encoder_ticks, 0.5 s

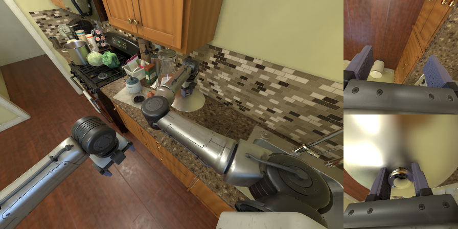R joints 83 -1 84 88 -82 -95 -67, 462 -585 1179, 0 0 -100, -34 -94 0, 40. L joints 90 8 -84 98 91 -96 91, 443 -70 1231, 0 0 -100, 0 -100 0, 94. Torso joints 511. Base. Head -54 50. Camera 205 -62 1656, 37 -52 -77, -81 -58 0
2988,2042,3004,3050,1112,963,1290,40,3070,2135,1090,3166,3080,958,3079,94,511,0,0,2048,1429,2620

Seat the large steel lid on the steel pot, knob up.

3043,1987,2949,3064,1056,909,1409,30,3070,2135,1090,3166,3080,958,3079,94,511,0,0,2048,1429,2621
